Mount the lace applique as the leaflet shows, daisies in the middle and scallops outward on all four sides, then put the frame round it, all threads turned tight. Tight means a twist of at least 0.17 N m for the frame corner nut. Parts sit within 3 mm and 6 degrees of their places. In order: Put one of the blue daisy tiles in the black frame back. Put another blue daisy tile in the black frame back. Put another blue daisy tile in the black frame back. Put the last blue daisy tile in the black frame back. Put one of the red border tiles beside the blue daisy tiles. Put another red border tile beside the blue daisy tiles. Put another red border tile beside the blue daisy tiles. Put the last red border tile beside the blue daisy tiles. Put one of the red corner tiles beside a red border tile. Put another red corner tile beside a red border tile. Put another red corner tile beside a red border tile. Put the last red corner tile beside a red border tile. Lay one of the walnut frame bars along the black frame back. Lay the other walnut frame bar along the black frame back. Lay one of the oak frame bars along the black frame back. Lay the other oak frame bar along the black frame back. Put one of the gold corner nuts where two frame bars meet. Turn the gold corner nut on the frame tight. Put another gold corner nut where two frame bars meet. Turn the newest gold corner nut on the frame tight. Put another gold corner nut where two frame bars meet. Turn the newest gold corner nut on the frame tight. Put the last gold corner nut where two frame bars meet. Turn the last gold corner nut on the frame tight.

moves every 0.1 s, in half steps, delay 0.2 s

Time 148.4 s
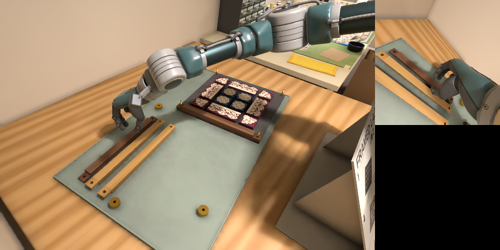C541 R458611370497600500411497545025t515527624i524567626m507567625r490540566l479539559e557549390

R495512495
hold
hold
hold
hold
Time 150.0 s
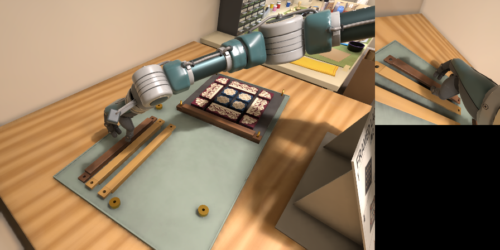C541 R455615369497600502415496552025t515527624i524567626m507567625r490540566l478539560e555551384

R500514498
R502514498
R502512498
R502508498
hold
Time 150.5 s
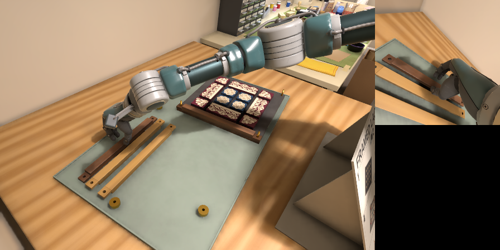C541 R454620369497600502415497552025t515527624i524567626m507567625r490540566l478539560e554552381

R498500500
R494500503
R494496503
R500496500
R504498497
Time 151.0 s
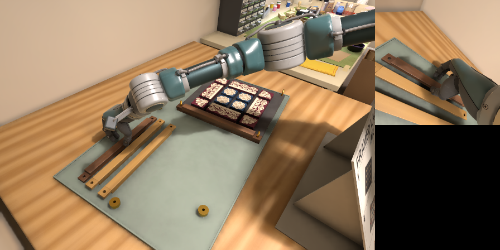C541 R453620370497600502415497552027t515525624i524567626m507567625r490540566l478539560e554552379

R505502495
R505506495
R504510497
hold
hold
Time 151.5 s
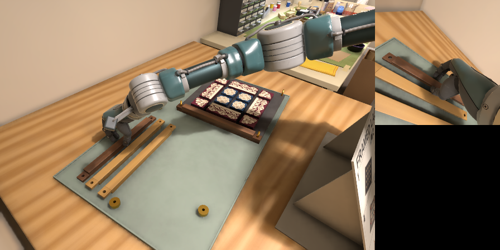C541 R453621370497600502415496552026t515526624i524567626m507567625r490540566l478539560e554553379

hold
Rt500504500i500494500m500495500
R504500497
Rt500499500i500494500m500495500
Rt499500500i500498499m500499500
Rt500505499i499497499m499498499r500500499l501500499
